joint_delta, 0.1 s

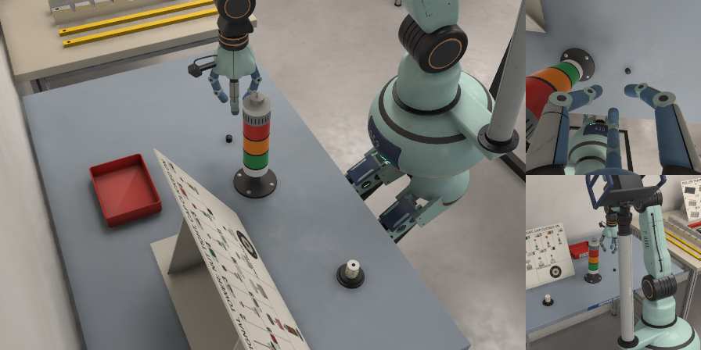R joints 7 9 104 2 57 105, 428 -51 940, -1 0 -100, -39 -92 0, 38, tips 0 -27 147, 24 13 147, -24 14 147. Torso joints 166. Base. Camera 768 804 1712, -29 -61 -74, -91 41 2

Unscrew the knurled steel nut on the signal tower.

R489483484498532603500i500500500m500500500 B500500500
